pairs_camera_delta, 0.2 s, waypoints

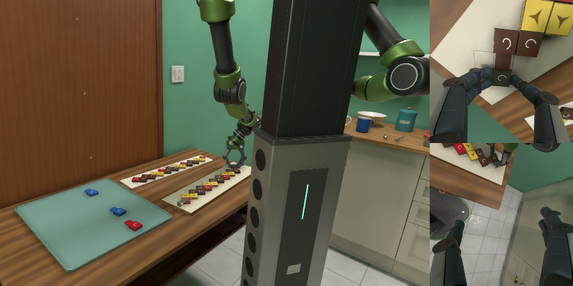R 318 -29 1178, -21 61 76, 28 -71 65, 126, tips 0 -75 146, 12 74 147, -12 74 147. L 96 109 1405, -5 95 32, -99 1 -17, 28, tips 0 23 145, 12 -23 146, -12 -23 146. Base. Camera 570, 5 -95 -31

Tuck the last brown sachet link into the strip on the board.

R: position x=+0 y=+0 z=+0 rotation rx=+0.6 ry=-0.1 rz=+0.2 index index_x=+0 index_y=+0 index_z=+0 middle middle_x=+0 middle_y=+0 middle_z=+0 | L: position x=+3 y=+5 z=-16 rotation rx=-0.1 ry=-1.1 rz=-0.5 grip=-15 thumb thumb_x=+0 thumb_y=-5 thumb_z=-1 index index_x=+0 index_y=+4 index_z=-1 middle middle_x=+0 middle_y=+4 middle_z=-1 | base forward=+0 left=+0 turn_left=+0.0
